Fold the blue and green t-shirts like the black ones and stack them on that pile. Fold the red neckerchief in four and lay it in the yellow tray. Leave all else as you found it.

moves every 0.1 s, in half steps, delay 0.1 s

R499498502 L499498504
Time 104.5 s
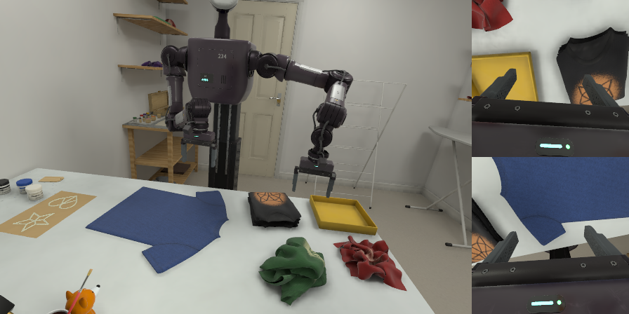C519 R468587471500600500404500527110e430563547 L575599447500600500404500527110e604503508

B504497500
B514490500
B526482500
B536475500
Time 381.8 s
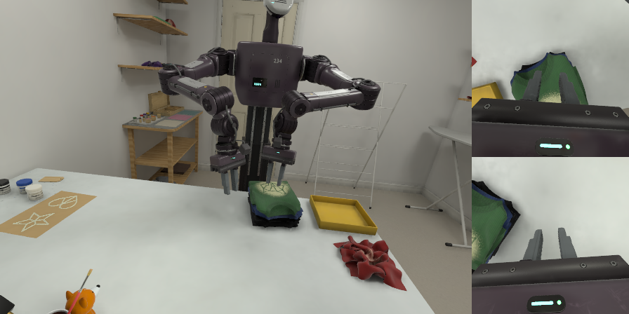C519 R501591425516598491428505430025e441510485 L539591445490597480410500544029e616510476

B506499513
B512499527
B519500541
B524500552
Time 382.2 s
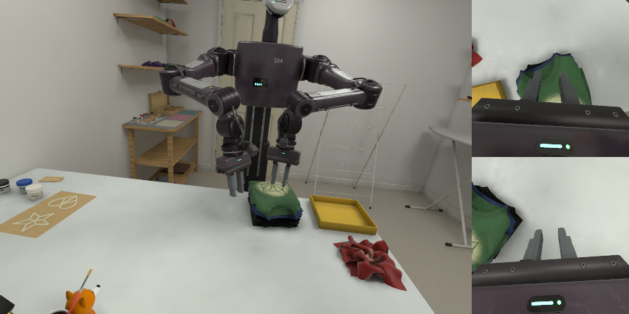C519 R511591418517598492434505425025e447510473 L547591441492597479407500537029e622510478

B528500561
B531499567
B533499571
B533500571
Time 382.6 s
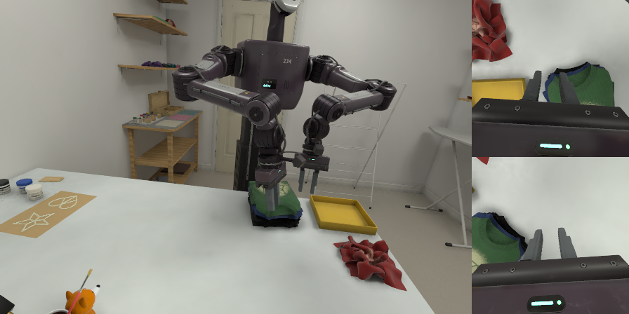C519 R542591402518598496450505413025e467510444 L572591432496597478402500518029e638510483

B532500570
B529500565
B525500556
B521500545
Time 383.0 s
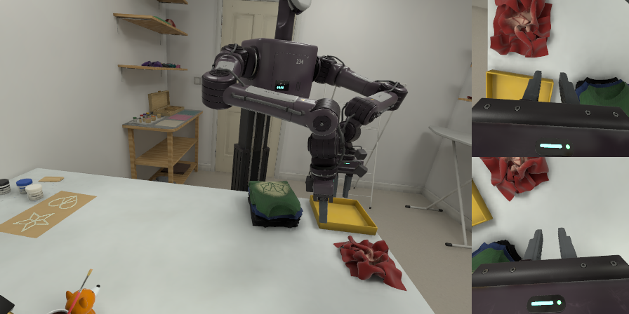C519 R571591394518598499467505406025e487510424 L595591428500597477400500500029e649510490

B516499533
B509499520
hold
hold
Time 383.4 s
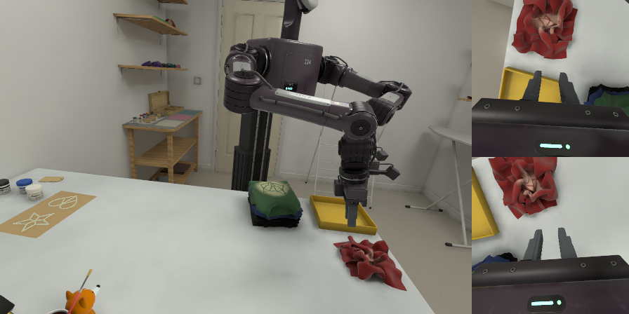C519 R585591392518598500475505403025e502510412 L607591428502597477400500491029e656510496

hold
hold
hold
hold
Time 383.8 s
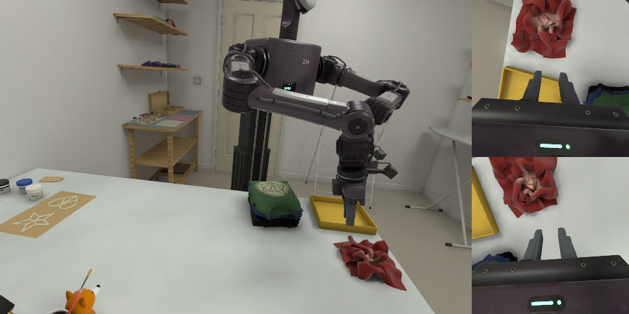C519 R584591393518598500475505403025e502510412 L606591429502597477400500491029e656510496

hold
hold
hold
hold
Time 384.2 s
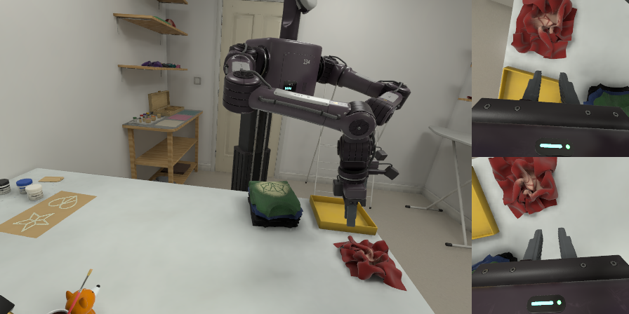C519 R585591392518598500475505403025e502510412 L606591429502597477400500491029e656510496

R504512501 L496512499
R508526502 L493524494
R510534503 L489534493
R512540501 L488540491
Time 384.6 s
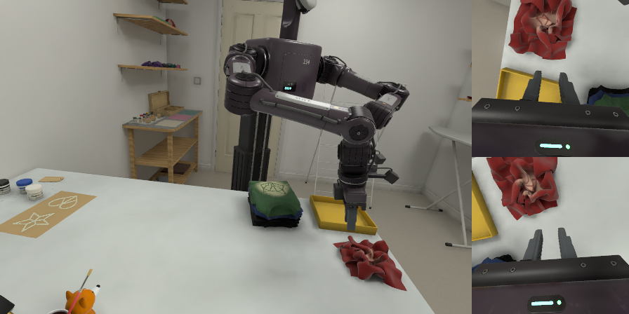C519 R586596392518598500475505403025e504512413 L605596427502597477400500491029e654512495

R514546502 L486546490
R515546500500502500500 L484548489
R515548500 L486548490
R516548500 L486548490
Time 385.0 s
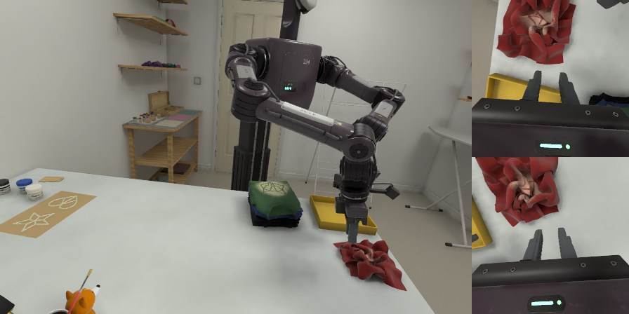C519 R589605392518598501474505404025e508516414 L602606425502597478400500491029e650516493

R514546502 L486546490
R512542501 L488542491e475514485
R512534501 L488534492
R508526502 L491526495
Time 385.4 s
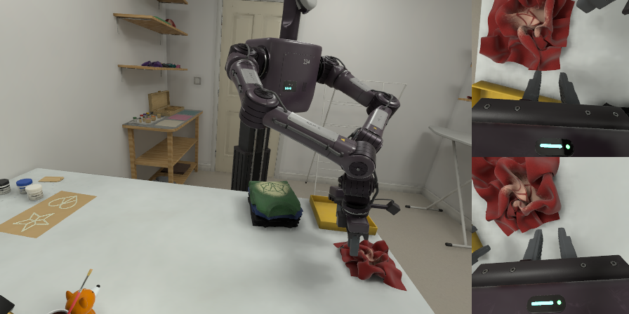C519 R593617391518598501474505404025e516521418 L599617422502597478400500491029e644521490

R503514503 L496514499
hold
L499498502500502500500
hold
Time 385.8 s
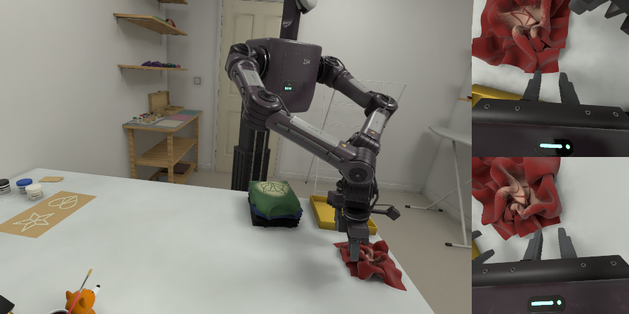C519 R593619392518598501474505403025e517522418 L598619421502597478400500492029e643522489

hold
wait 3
R501498504 L501496502
hold
hold
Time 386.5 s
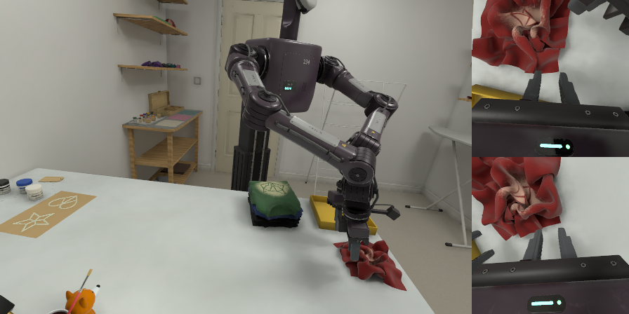C519 R594619392518598501474505404025e517522418 L599618421502597478400500492029e643522489

hold
R499502502 L499504502
R500508500 L500510500
R502514501 L501516498
R502516501 L501516496
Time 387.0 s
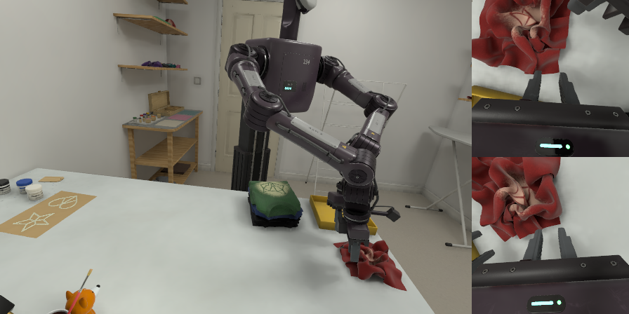C519 R594620391518598501474505404025e518522419 L599620421502597478400500492029e643523489

R504518501 L501518498
R504520499 L501520498
R504522499 L501522498
R504522501 L501522498
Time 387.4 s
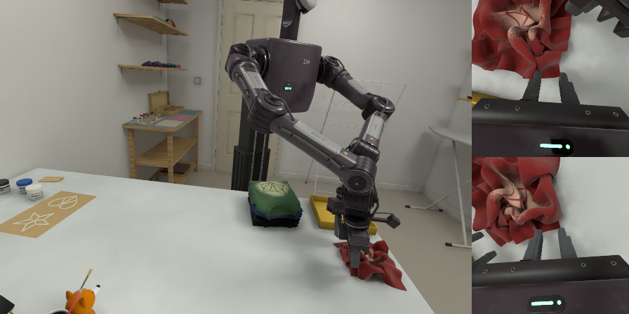C519 R595626391518598501474505403025e523524421 L599626420502597478400500492029e640525489

R504520501 L499522498
R504520501 L498522499
R503518503 L498520499
R503516503 L499516502
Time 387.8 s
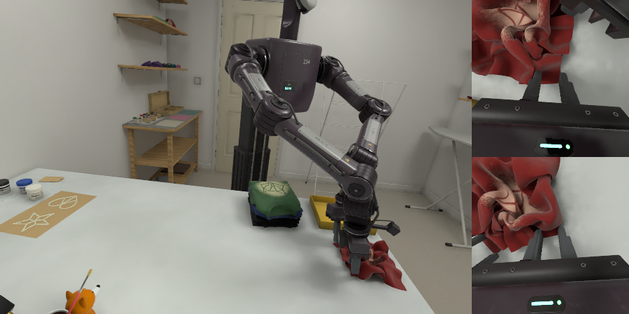C519 R596630390518598501474505404025e526526423 L599630419502597478400500492029e638527488

R503514503 L499514502
R501510502 L500512500
hold
R497502503
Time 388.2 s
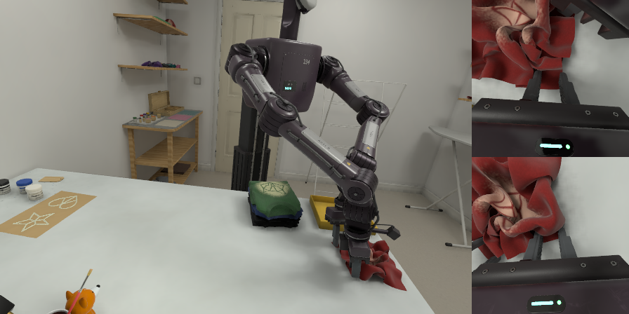C519 R597633390518598500474505404025e530527426 L599633419502597478400500492029e636529488

hold
hold
R496502505500500500496 L501502502500500500495
R496502507500500500492 L503502503500500500490
R494502509 L505502504
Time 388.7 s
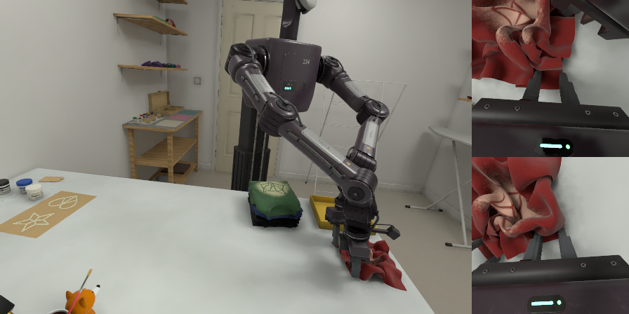C519 R597633390518598500474505403025e530527426 L599633419502597477400500492029e636529488

R494502509500500500490 L505502504500498500490
R494502509 L505502504500498500492
R494502509502502501495 L505502504500500500493
R494502509 L505502504
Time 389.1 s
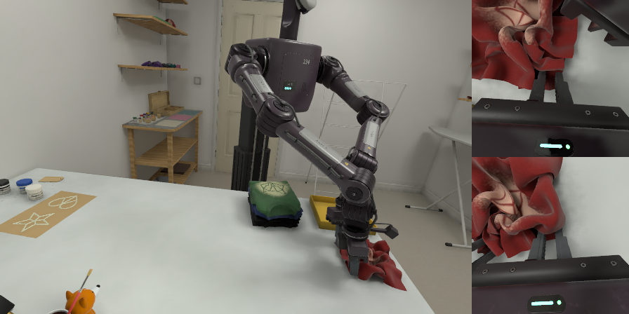C519 R596633391518598500474504403010e528527425 L600633419502597477400500492012e636529489

R494502509500500500497 L505502504500500500497
R495502509 L505502504
R498500508502500501497 L505502504501500498497
R498500508 L505502504
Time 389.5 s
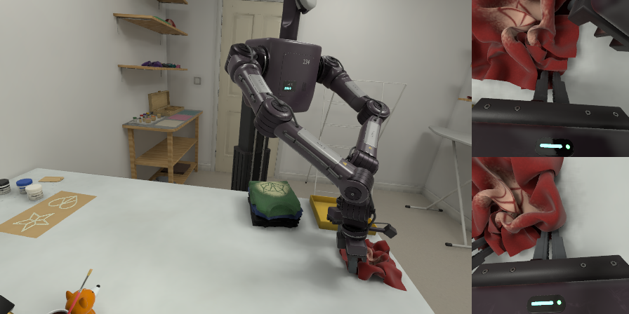C519 R596633392518598500474505404000e527528425 L601633419502597477400500492002e637529489

R498500508500500500500 L505502504500500500500
R498500508 L507502504
R498500508
L503502505
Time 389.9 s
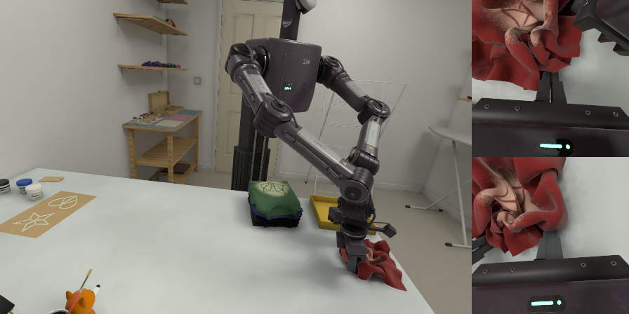C519 R596633393518598500474505404000e527528425 L602633419502597477400500492002e638528489

hold
R499500504
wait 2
R498500501500500500507
R496500499500500500509
R495500496
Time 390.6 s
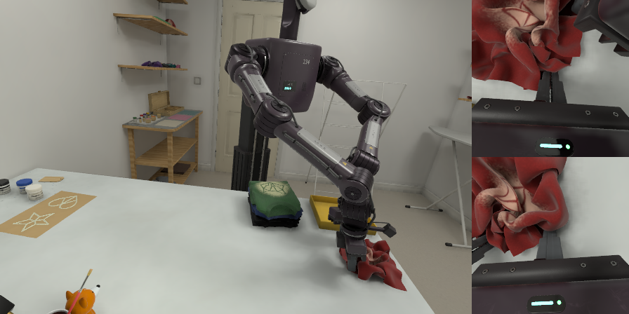C519 R596633393518598500474505404000e527528425 L602633419502597477400500492002e638528489

R495500496500500500513
R495500496
R495502496500500500506
R495502496
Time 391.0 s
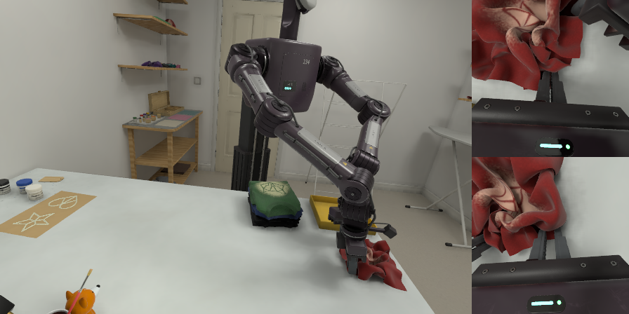C519 R596633391518598500474505404013e527528425 L602633419502597477400500492002e638528489

R493502496500500500504
R493502496
R493502496500500500505
R495502496
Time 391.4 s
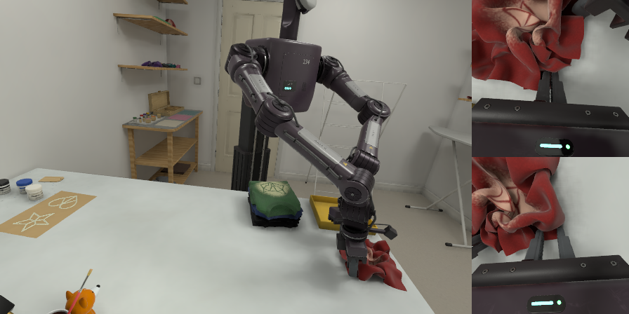C519 R595633390518598500474505404021e528527425 L602633419502597477400500492002e638528489

R495502496
R494502498
hold
hold
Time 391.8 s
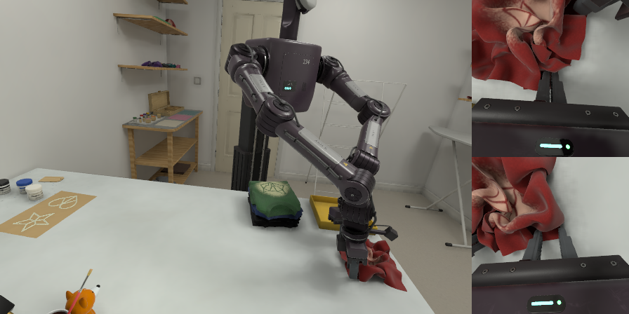C519 R595633389518598500474505403026e528527425 L602633419502597477400500492002e638528489

R495502503498502501500
hold
R495502503496500501500
R497502503495500503500
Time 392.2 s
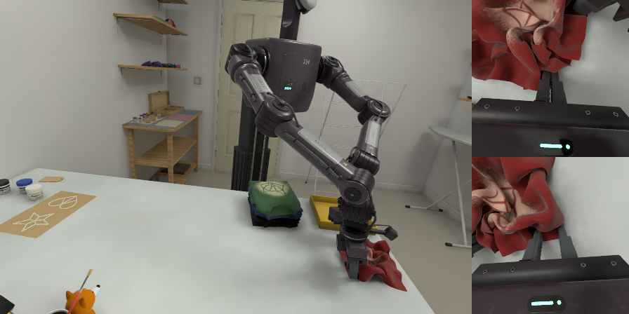C519 R595633389518598499474503404026e528527425 L602633419502597477400500492002e638528489

R497502503495500503500
R497502503496500501500
hold
hold
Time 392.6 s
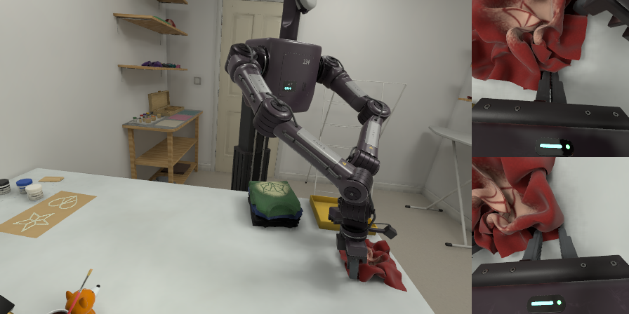C519 R595633389517598495474500403026e526528424 L602633419502597477400500492002e638528489

R496502505500502500496
R496502505500502500493
R496502507
R498502508499500502495
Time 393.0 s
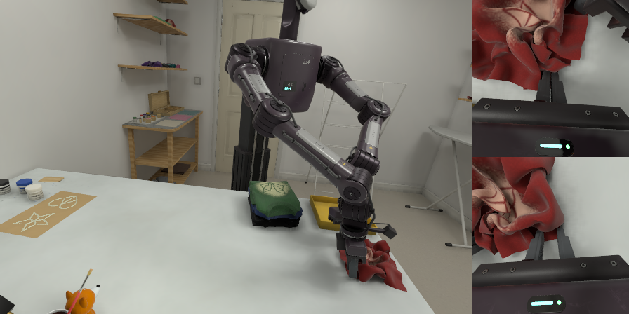C519 R595633389517598495473500404020e526528424 L602633419502597477400500492002e638528489

R498502508
R498502508500500500497
R498502508
R498502508500500500497
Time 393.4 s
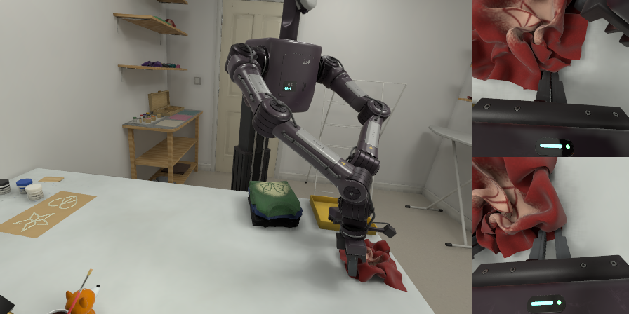C519 R595633390517598495473500404013e526528424 L602633419502597477400500492002e638528489

hold
R498502506500500500497
R498502508
R498502508500500500497
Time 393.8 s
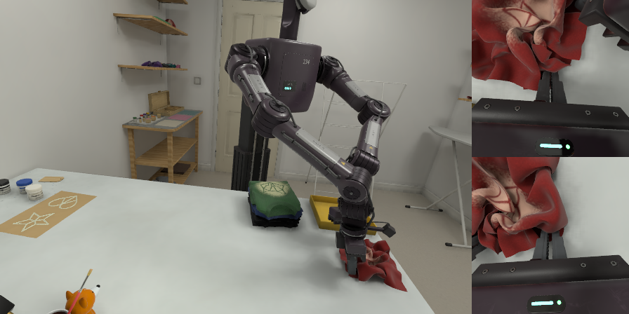C519 R595633391517598495473500404005e525528424 L602633419502597477400500492002e638528489

hold
R498502506
R498502508
R498502508
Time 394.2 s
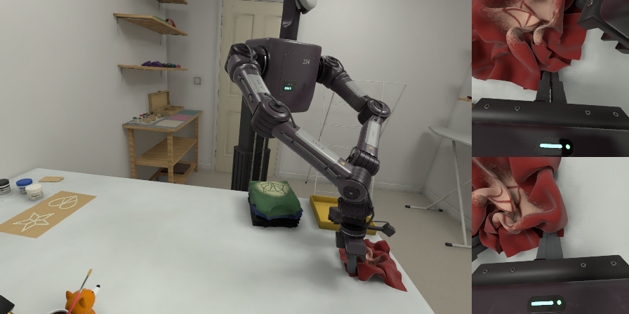C519 R595633391517598495473499404000e525528424 L602633419502597477400500492002e638528489

hold
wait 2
R495502505 L498496506e500492494
R490502506e502496499 L498488508
R486502505 L495482509
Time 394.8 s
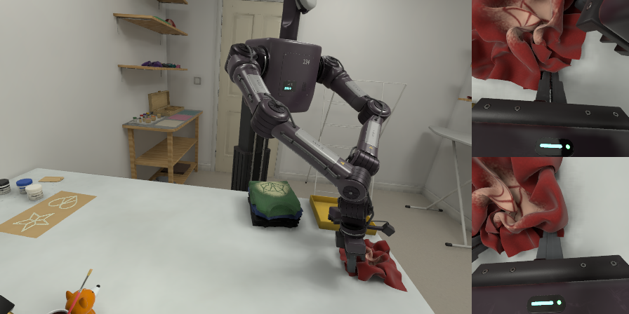C519 R595633392517598495473499404000e524528424 L602633419502597477400500492002e638528489

R484502504 L492478512
R482502504 L494478515
R481502503 L492480514
R479502502 L491482518500502500500
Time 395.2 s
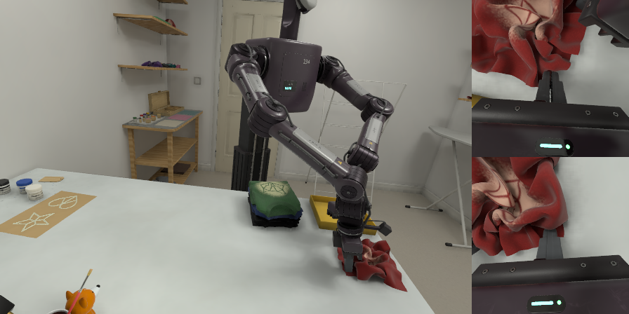C519 R593633392517598495473500404000e522527423 L601629422502597477400500492002e641526490

R479502501 L490482520500506500500
R479502501 L488482522500508500500
R479502502 L487482524501508498500
R479502501 L489484526501506498500
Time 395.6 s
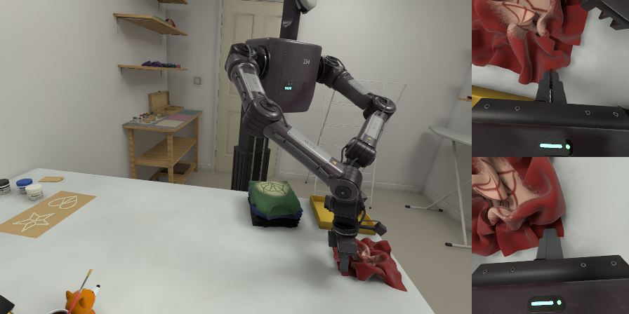C519 R589633391517598495473500404000e517527421 L598624426501597477400500496002e644524492

R481502501 L487484525500506500500
R479502501 L487486525500506500500
R481502501 L489490526500506500500
R483502502 L489492526500506500500
